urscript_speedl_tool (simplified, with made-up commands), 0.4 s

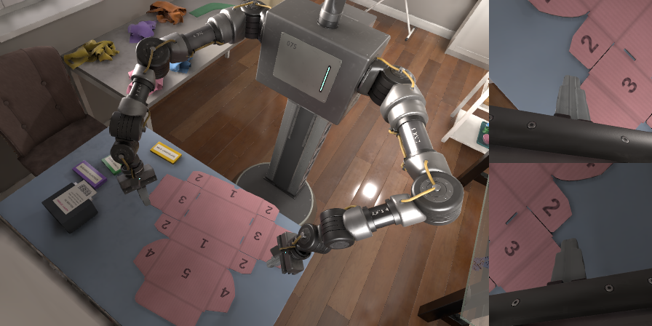R -239 943 525, 24 91 -35, -82 0 -57, 0. L 181 944 328, -43 90 -3, -8 -1 100, 0. Base. Camera 1016, 8 79 60, 99 -10 0

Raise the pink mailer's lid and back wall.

right: speedl(in_tool([-0.054, -0.007, 0.097, 0.00, 0.00, 0.00]), a=5)
right: rq_move(255)
left: speedl(in_tool([-0.046, 0.008, 0.095, 0.01, -0.01, 0.00]), a=5)
left: rq_move(255)
set_base([0.000, 0.000, 0.000])
